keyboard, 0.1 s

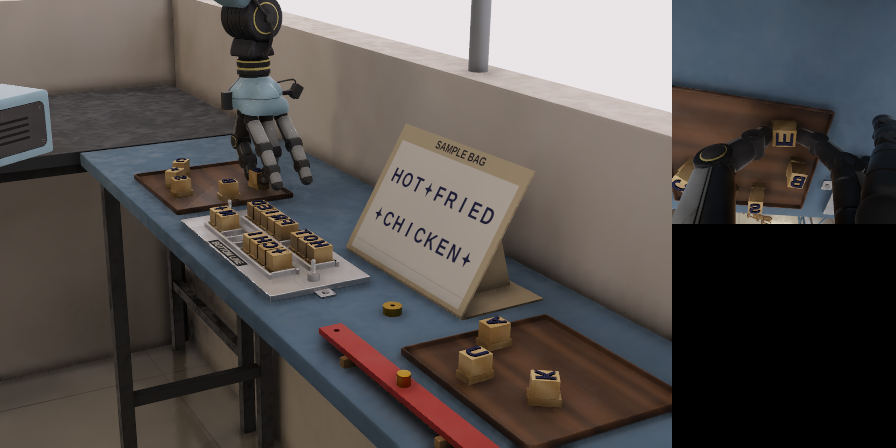R -141 498 1739, 2 100 -3, 57 -4 -82, 24, tips 0 -25 176, 30 116 164, 0 23 178, -30 116 164. Camera 535, 0 33 95, 100 0 0

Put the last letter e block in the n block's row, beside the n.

> r6 x15 index 0 -3 1 ring 0 -3 2
